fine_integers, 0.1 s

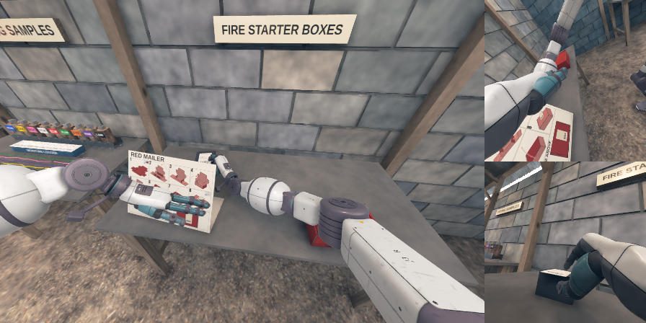R 902 258 864, 51 70 -50, 61 11 79, 20, tips 22 30 153, 23 85 155, 8 55 93. L 473 279 973, 3 -10 -100, -24 97 -10, 35, tips 73 -128 92, 37 -177 120, 6 -189 126. Base. Camera 201 9 1456, 78 7 -62, 10 -100 0
90192,25785,86404,13429,22693,15250,1954,2151,3010,15283,2268,8539,15472,825,5469,9283,47320,27876,97349,-3788,30998,-1543,3490,7255,-12796,9161,3705,-17717,11977,634,-18935,12591,0,0,0

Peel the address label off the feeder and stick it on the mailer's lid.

91239,26959,86149,13449,22649,15228,1968,2169,3075,15286,2254,8534,15445,820,5479,9303,47329,27848,97344,-3790,30997,-1552,3488,7205,-12788,9149,3687,-17644,12049,663,-18967,12524,-3,-5,0
